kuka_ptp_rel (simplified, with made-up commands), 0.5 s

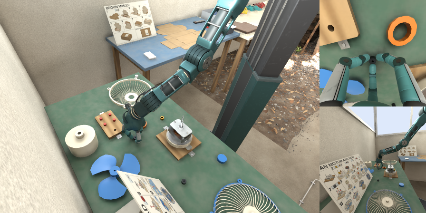R joints -44 27 47 -36 -50 -117, 457 297 796, 0 0 -100, -100 2 0, 21, tips 0 -18 153, 16 9 153, -18 10 153. Torso joints 786. Base. Camera 342 790 1479, 2 -72 -69, -100 -7 5

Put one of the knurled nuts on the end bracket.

PTP_REL {A1 0.00, A2 0.06, A3 -0.12, A4 -0.02, A5 0.04, A6 0.03}
GRIP(0.4)
SET_thumb({thumb_x 0.0, thumb_y 5.1, thumb_z -2.3})
SET_index({index_x -6.0, index_y -3.9, index_z -3.2})
SET_middle({middle_x 7.5, middle_y -3.2, middle_z -3.1})
